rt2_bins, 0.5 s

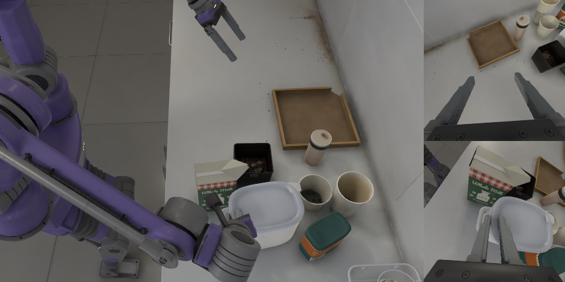R 477 -259 143, 7 63 -77, 93 24 28, 15. L 513 197 243, 58 -21 -79, -34 -94 0, 80. Camera 422 -594 917, 1 57 -82, 100 -4 -1

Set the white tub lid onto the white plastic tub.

0 128 128 121 129 122 127 223 128 128 128 128 128 128 0
